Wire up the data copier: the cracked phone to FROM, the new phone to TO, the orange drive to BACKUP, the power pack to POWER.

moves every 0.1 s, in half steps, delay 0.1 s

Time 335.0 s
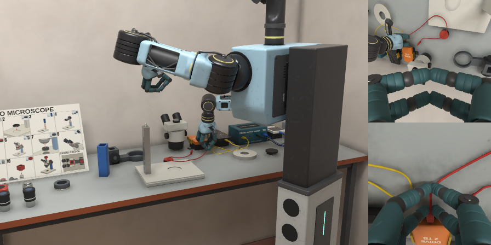C515 R524643684498597523407507463000t519497632i519508632m481509631r481493631e601584659 L474570640523591536414536464000t519506608i519494608m481495610r481506610e461519544

Lr500497498
hold
Lt500500499i500501499m500503497r500497497
Lr500498497
Lm500502497
Lt500499499
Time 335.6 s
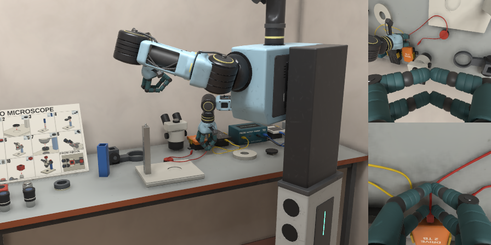C515 R524643684498597523407507463000t519497632i519508632m481509631r481493631e601584659 L474570640523591536414536464000t519507609i519494608m481494608r481507609e461519544

Lm500502498
hold
hold
Lr500498498
hold
Lm500502498
hold
hold
Lm500501499r500499499
Lt500498499
hold
hold
hold
hold
hold
hold
hold
hold
hold
hold
Lr500498499
hold
Lm500502499
hold
hold
hold
hold
hold
hold
hold
hold
Lt500499500
hold
Lt500499499
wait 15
R502498500
R502498496
hold
R502500494
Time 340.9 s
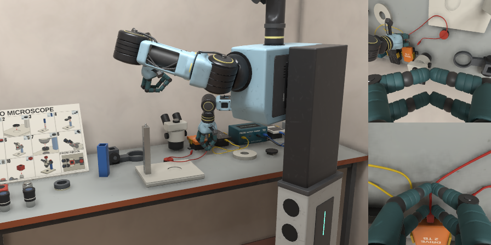C515 R524643684498597523407507463000t519497632i519508632m481509631r481493631e601584659 L474570641523591536414536464000t519507609i519494608m481494609r481507609e461519544

hold
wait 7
Rt500507496i500487493m500489495r500511495
Rt500497498i500498497m500498498r500501498
Rt500488499i500507499m500506500r500492500
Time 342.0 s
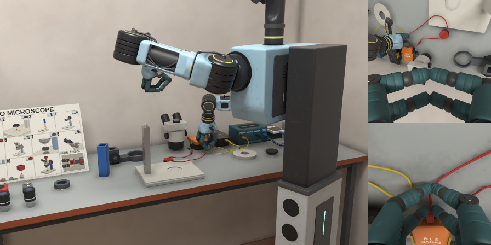C515 R524643683498597523407507463000t519494631i519508631m481510631r481492631e602584659 L474570641523591536414536464000t519507609i519494608m481494609r481507609e461519544

Rt500487500i500509500m500508500r500490500
Rm500508500r500491500
R502498498i500505500m500504500r500495500 Lm500501498
hold
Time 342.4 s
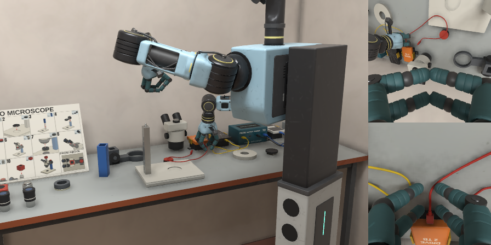C515 R525643683498597523407507463017t519483631i519516631m481517631r481483631e602584659 L474570641523591536414536464000t519507609i519494608m481493608r481507609e461519544

R502496498 Lm500501499
R504476494502500502500
R507448487505500506500r500501500
R512428475509498513500
R517422467512498519500
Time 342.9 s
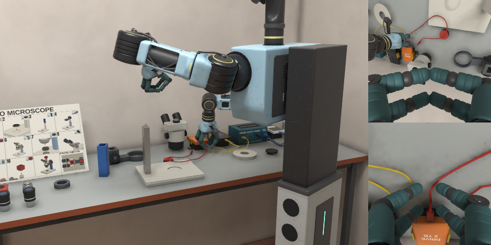C515 R525638682496597524407505463018t519483631i519517631m481517631r481483631e605583660 L474570641523591536414536464000t519507609i519494608m481493608r481506609e461519544

R516440471511498517500 Lm500502499
R512464481
hold
hold
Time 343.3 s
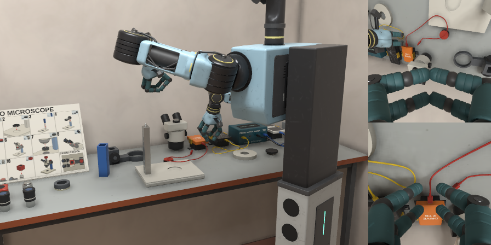C515 R527629678487595529408500462018t519483631i519517631m481517631r481483631e610583661 L474570641523591536414536464000t519507609i519494608m481493608r481506609e461519544

hold
hold
B500500498
B501500489
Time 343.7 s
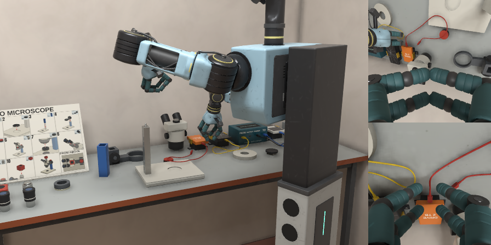C515 R527629678488595529408500462018t519483631i519517631m481517631r481483631e610583661 L474570641523591536414536465000t519507609i519494608m481493608r481506609e461519544

B503499475
B505498459
B507498445
B509498434
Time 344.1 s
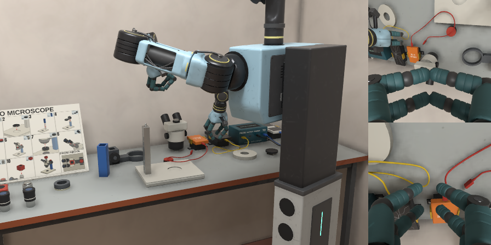C515 R539629684491595531404500472018t519483631i519517631m481517631r481483631e620583659 L482570653527590533410536474000t519507609i519494608m481493608r481506609e460520558

B510497427
B510497424
B510497424
B509497427
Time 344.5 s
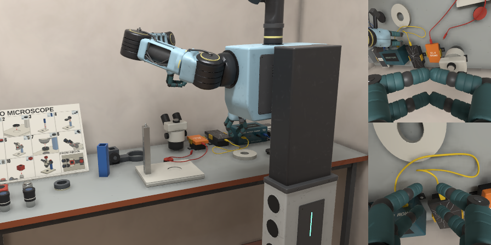C515 R565629694497595532400500493018t519483631i519517631m481517631r481483631e639583652 L503570676533591527407536493000t519507609i519494608m481493608r481506609e461519588

B508497433
B507497442
B506498455
B504499469
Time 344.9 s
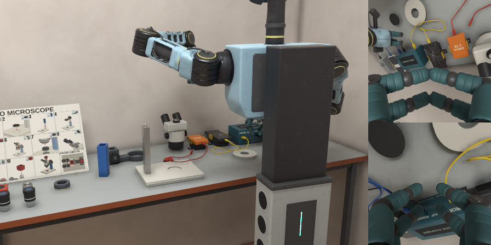C515 R588629698503595532400499509018t519483631i519517631m481517631r481483631e654583644 L524570690537591521407536509000t519507609i519494608m481493608r481506609e467519610

B502500485
hold
hold
hold
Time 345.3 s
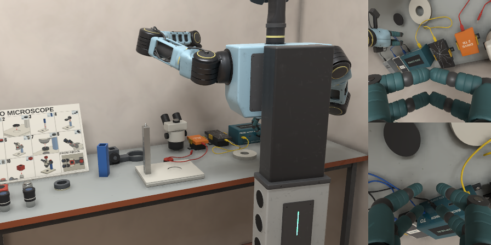C515 R591629698504595532401500512018t519483631i519517631m481517631r481483631e656583642 L527570691537591520407536511000t519507609i519494608m481493608r481506609e468519614

hold
hold
Lt500501501i500500501m500501501r500499500
Lt500509512i500491512m500491512r500509512
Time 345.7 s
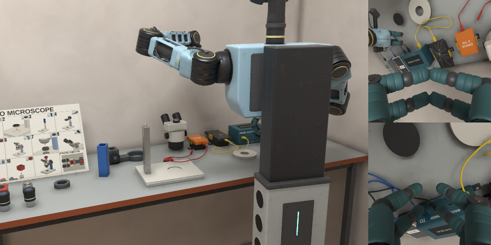C515 R591629698504595532401500512018t519483631i519517631m481517631r481483631e656583642 L527570692537591520407536511000t519507609i519493608m481493609r481507609e468519614

Lt500529522i500469523m500469523r500532523
Lt500546521i500454522m500453522r500547522
Lt500546510i500450511m500449511r500551511
Li500466502
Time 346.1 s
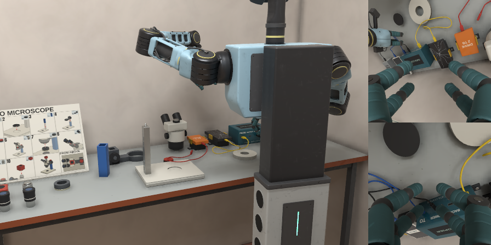C515 R591629698504595532401500512018t519483631i519517631m481517631r481483631e656583642 L527570692537591520407536511094t519556633i519446633m481445633r481555634e468519614

hold
Lt500507499i500492499m500492498r500508498
Lt500504499i500496499m500497499r500503499
L498490496t500491499i500509499m500508499r500492499
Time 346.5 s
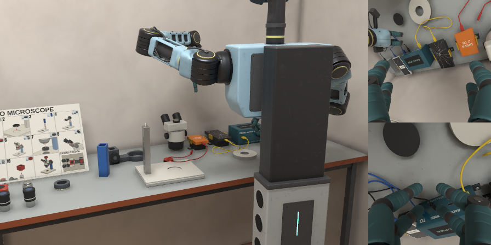C515 R591629698504595532401500512018t519483631i519517631m481517631r481483631e656583642 L527570692537591520407536511112t519566631i519435631m481434631r481566631e468519614

L491470491498502504500t500488500i500511500m500512500r500488500
L472456480497504508500t500489500i500511500m500511500
L443460459495506512500t500489500i500511500m500511500r500489500
L418484443493508513500t500489500i500511500m500511500r500489500
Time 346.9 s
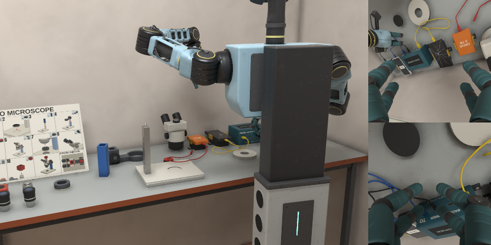C515 R591629698503595532401500512018t519483631i519517631m481517631r481483631e656583642 L521564688534592518406532513084t519549631i519449632m481448631r481552632e467518612

L407518436493508515500t500489500i500511500m500511500r500490500e460504449
L416554441493508517500t500489500i500511500m500511500r500490500
L443590459493508517500t500489500i500511500m500511500r500490500
L472612478491508517500t500494500i500511500m500511500r500490500
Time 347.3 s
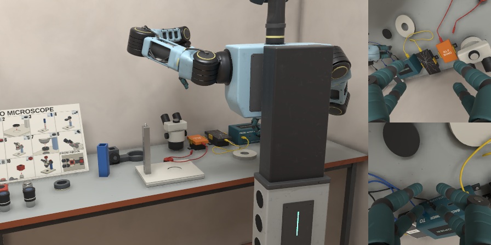C515 R591629698504595532401500512018t519483631i519517631m481517631r481483631e656583642 L508573680526596513404524516058t519536631i519462632m481461631r481540632e460520604

L491626491491508517500t500495500i500504500m500505500r500490500e506532525
L498632496493508517500t500497500i500505500m500505500r500496500e513530533
L500632496493508517500m500504500r500495500e517530536
L500632494493508517500t500496499i500507499m500507499r500495499e521536540
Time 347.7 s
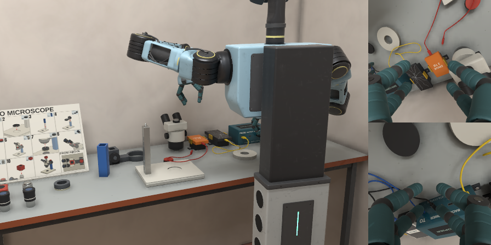C515 R591629698504595532401500512018t519483631i519517631m481517631r481483631e656583642 L507595679518598507403516519049t519532631i519467632m481467631r481533632e462525608

L500632494495506516500t500499499i500502499m500502499r500498499e525538542
L500632496495506516500
L500632496495506518500t500501500m500499500
L500630496495506518500i500499500
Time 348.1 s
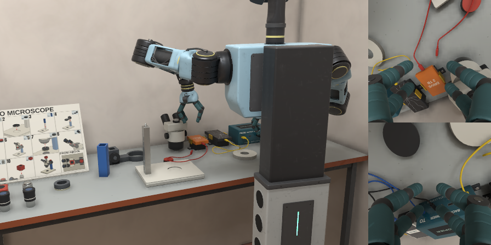C515 R591629698504595532401500512018t519483631i519517631m481517631r481483631e656583642 L507614679510599503403509522046t519531631i519469631m481469631r481532631e466531615

L500632496495506518500
L500622496497506516500e545556544
L502602496e539548535
L500572496500502506500
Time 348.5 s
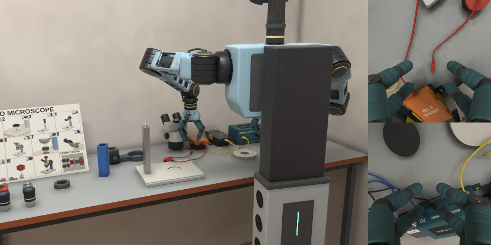C515 R591629698504595532401500512018t519483631i519517631m481517631r481483631e656583642 L507635679501600500403501525047t519532631i519469631m481468631r481532631e473540622

L500540498
L500516498
hold
hold
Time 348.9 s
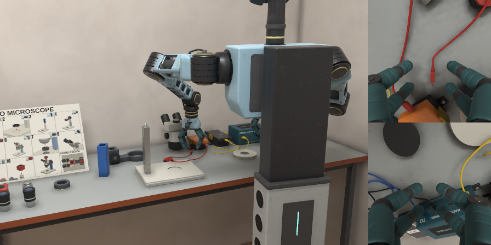C515 R591629698504595532401500512018t519483631i519517631m481517631r481483631e656583642 L507640678500600500403500525047t519532631i519469631m481468631r481532631e474543623

hold
L498506498t500495500i500505500m500505500r500495500
L494516498
L492526497500498500500t500495500m500505500
L494530498t500495500i500505500m500505500r500495500
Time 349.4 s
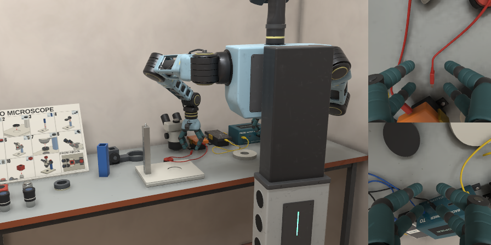C515 R591629698504595532401500512018t519483631i519517631m481517631r481483631e656583642 L506643678500600500403500525037t519526631i519473631m481473631r481528631e474544623

L496532498t500496500i500505500m500505500r500495500
L498532496t500496500m500505500
L500526498t500496500i500504500m500505500r500496500
L500518498t500496500i500504500m500505500r500496500
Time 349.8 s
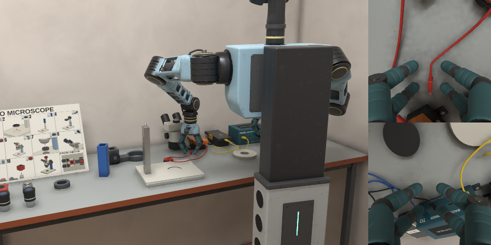C515 R591629698504595532401500512018t519483631i519517631m481517631r481483631e656583642 L505647678500600499403500524028t519522631i519478631m481478631r481523631e476548623

L502510498t500496500i500504500m500505500r500496500
L500504498t500496500i500504500m500505500r500496500
Lt500496500i500504500m500504500r500496500
Lt500496500i500504500m500505500r500496500
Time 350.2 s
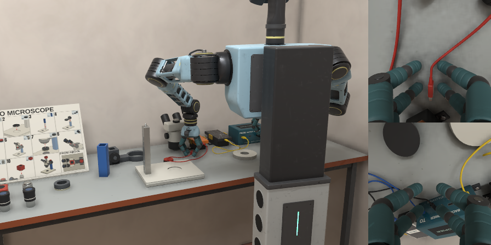C515 R591629698504595532401500512018t519483631i519517631m481517631r481483631e656583642 L506649678500600500403500524018t519517631i519482631m481484631r481518631e476549624

Lt500496500i500504500m500504500r500496500
Lt500496500i500504500m500504500r500496500
Lt500496500i500504500m500505500r500496500
Lt500496500i500504500r500501500
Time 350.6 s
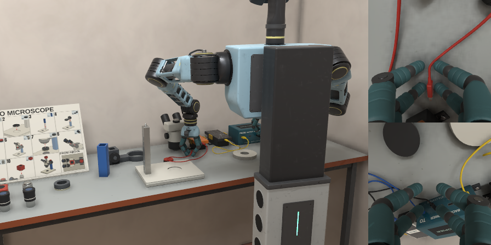C515 R591629698504595532401500512018t519483631i519517631m481517631r481483631e656583642 L505649678500600500403500524008t519511631i519487631m481489631r481514631e476549624

Lt500496500i500504500m500505500
Lt500496500i500504500m500505500
Lt500496500i500499500m500505500
Lt500496500m500505500
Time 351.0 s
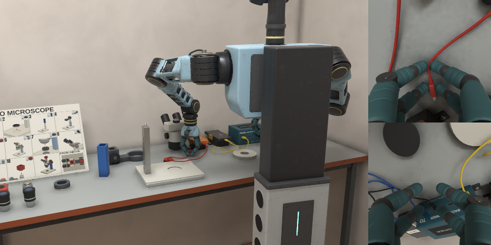C515 R591629698504595532401500512018t519483631i519517631m481517631r481483631e656583642 L505649678500600500403500524001t519507631i519490631m481493631r481516631e476549624

Lt500495500m500499500
Lt500495500
Lm500501499
Lt500495497i500510496m500512495r500490497
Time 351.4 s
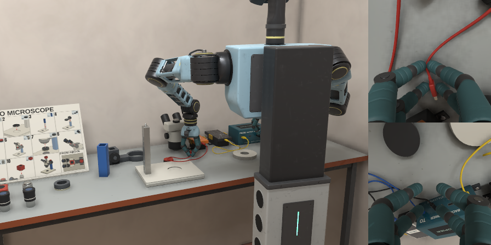C515 R591629698504595532401500512018t519483631i519517631m481517631r481483631e656583642 L505649678500600500403500524000t519503631i519487631m481493631r481517631e476549624

Lt500490494i500520492m500521490r500481493
Lt500486491i500526487m500526485r500475488
Lm500524486
hold
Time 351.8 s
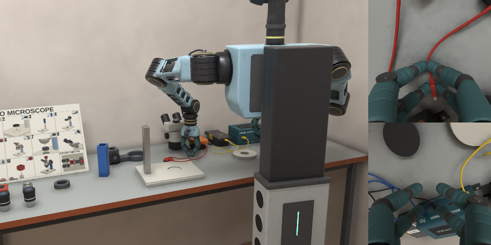C515 R591629698504595532401500512018t519483631i519517631m481517631r481483631e656583642 L506649678500600500403500524000t519502630i519490631m481496630r481515631e476549624

hold
L499498490
L498496480
L495496467
L493498459e474500478
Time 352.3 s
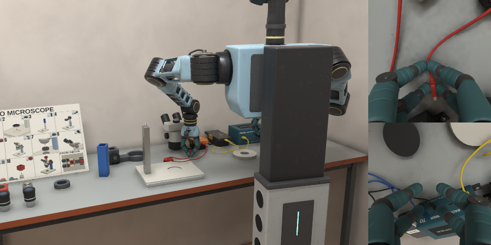C515 R591629698504595532401500512018t519483631i519517631m481517631r481483631e656583642 L505649676500600500403500524000t519502630i519490631m481496631r481515631e474548622

L492500455e472502476
L494500455
L493500461
L494500469
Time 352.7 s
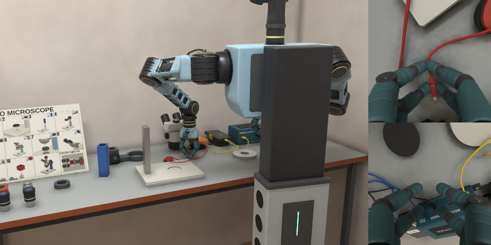C515 R591629698504595532401500512018t519483631i519517631m481517631r481483631e656583642 L504649669500600500403500524000t519502630i519490631m481497631r481515631e470547618

hold
hold
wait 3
Lt500489493i500520489m500520488r500479490
Lt500502498i500507496m500504496r500491496
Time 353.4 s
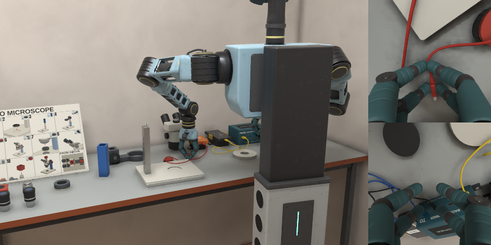C515 R591629698504595532401500512018t519483631i519517631m481517631r481483631e656583642 L503649667500600500403500524000t519503630i519490631m481496631r481515631e468547617

Lt500517501i500491500m500485500r500505500
Lt500522501i500484501m500479500r500510500
Lt500519502i500483502m500479501r500512501
Lt500509501i500490501m500488501r500508501
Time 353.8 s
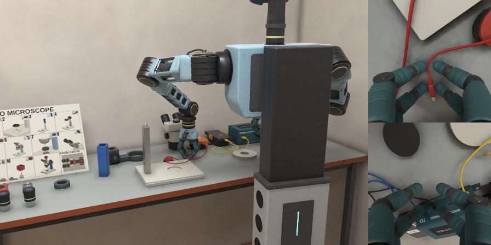C515 R591629698504595532401500512018t519483631i519517631m481517631r481483631e656583642 L503649667500600500403500524022t519520631i519482631m481482631r481520631e469547617

Lt500502500m500496500r500503500
hold
hold
hold
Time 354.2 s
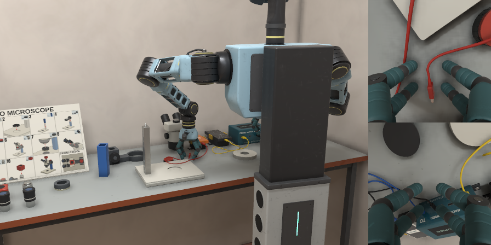C515 R591629698504595532401500512018t519483631i519517631m481517631r481483631e656583642 L503649667500600500403500524033t519525631i519475631m481475631r481525631e469547617

L502494500
L504486506
L505476516502500500500
L508470529504500500500
L511470537506500498500
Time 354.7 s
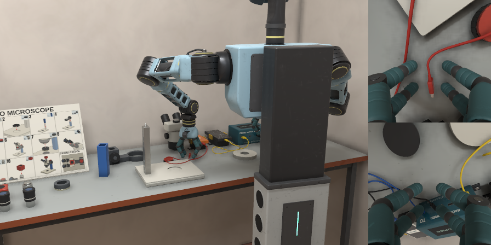C515 R591629698504595532401500512018t519483631i519517631m481517631r481483631e656583642 L504645670500600501403500524033t519525631i519475631m481475631r481525631e469546618

L513474543508500499500
L511480541510498497500
L509486535
L508490525508500499500
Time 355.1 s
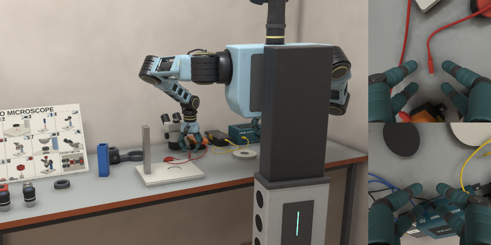C515 R591629698504595532401500512018t519483631i519517631m481517631r481483631e656583642 L506642677502600505403500524033t519525631i519475631m481475631r481525631e470546619

hold
hold
hold
hold
